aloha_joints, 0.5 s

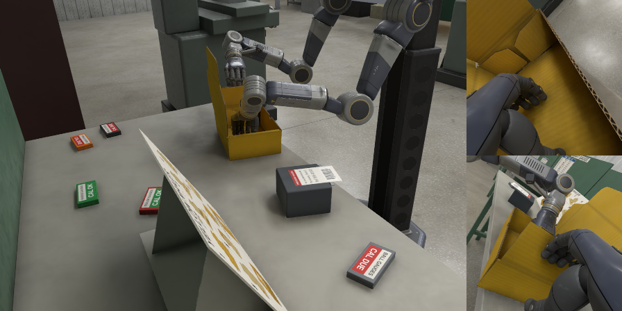R joints 17 29 -5 85 66 -101 -69, 486 -114 920, 8 41 -91, 18 89 42, 62, tips 15 8 124, 21 85 125, 4 85 126, -12 86 122, -27 88 109. L joints 10 37 -21 66 50 -92 -76, 517 76 816, 2 -1 -100, 0 100 -1, 74, tips 16 -2 124, 21 -90 125, 4 -90 125, -13 -91 121, -27 -92 108. Torso joints 575. Base. Camera 837 1224 1380, -20 -87 -46, -97 25 -6
[0.172, 0.653, -0.366, 1.149, 0.868, -1.613, -1.333, 0.77, 0.016, -0.002, 0.124, 0.021, -0.090, 0.125, 0.004, -0.090, 0.125, -0.013, -0.091, 0.121, -0.027, -0.092, 0.108, 0.296, 0.504, -0.086, 1.478, 1.158, -1.763, -1.205, 0.65, 0.015, 0.008, 0.124, 0.021, 0.085, 0.125, 0.004, 0.085, 0.126, -0.012, 0.086, 0.122, -0.027, 0.088, 0.109, 0.575, 0.000, 0.000, 0.000]

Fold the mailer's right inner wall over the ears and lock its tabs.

[0.174, 0.641, -0.364, 1.110, 0.874, -1.594, -1.366, 0.74, 0.015, -0.004, 0.124, 0.021, -0.090, 0.125, 0.004, -0.090, 0.126, -0.013, -0.091, 0.121, -0.028, -0.092, 0.108, 0.196, 0.534, -0.134, 1.297, 1.163, -1.639, -1.381, 0.43, 0.015, 0.025, 0.123, 0.021, 0.074, 0.125, 0.004, 0.079, 0.125, -0.012, 0.079, 0.122, -0.027, 0.081, 0.109, 0.573, 0.000, 0.000, 0.000]
